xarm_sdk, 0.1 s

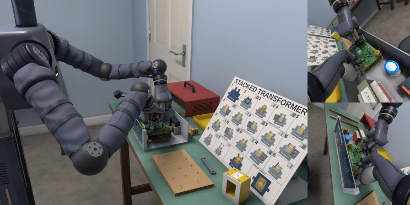R 459 -102 889, 0 0 -100, 58 81 0, 8, tips 13 34 123, 24 57 125, 6 56 125, -10 43 56, -22 42 51. L 532 15 889, 0 0 -100, 10 99 0, 7, tips 17 -35 124, 24 -57 125, 5 -56 125, -11 -42 56, -22 -42 51. Base. Camera 244 -1077 1397, 22 90 -37, 97 -24 -2
right.set_servo_cartesian([459.0, -102.5, 889.0, 179.9, -0.1, 144.3])
right.set_gripper_position(70)
right.move_thumb(12.8, 33.7, 123.5)
right.move_index(24.0, 57.0, 124.8)
right.move_middle(5.5, 56.2, 124.8)
right.move_ring(-10.1, 42.6, 56.0)
right.move_little(-22.0, 41.8, 50.7)
left.set_servo_cartesian([532.1, 14.8, 888.9, 179.9, 0.0, 174.0])
left.set_gripper_position(60)
left.move_thumb(16.8, -34.6, 124.3)
left.move_index(24.4, -56.6, 125.4)
left.move_middle(5.0, -56.1, 125.1)
left.move_ring(-10.5, -42.5, 56.1)
left.move_little(-21.9, -41.7, 51.1)
base.move(0.0, 0.0, 0.0)

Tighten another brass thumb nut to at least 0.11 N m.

right.set_servo_cartesian([458.1, -101.5, 890.3, 179.9, -0.1, 142.8])
right.set_gripper_position(0)
right.move_thumb(17.8, 44.2, 120.5)
right.move_index(22.5, 51.0, 122.8)
right.move_middle(5.5, 50.7, 122.8)
right.move_ring(-10.2, 42.8, 55.9)
right.move_little(-21.4, 41.9, 51.4)
left.set_servo_cartesian([532.3, 14.8, 890.7, 179.9, 0.0, 172.7])
left.set_gripper_position(0)
left.move_thumb(13.8, -47.1, 120.3)
left.move_index(22.9, -50.6, 123.4)
left.move_middle(5.0, -51.1, 123.1)
left.move_ring(-10.7, -42.7, 55.8)
left.move_little(-21.3, -40.8, 51.4)
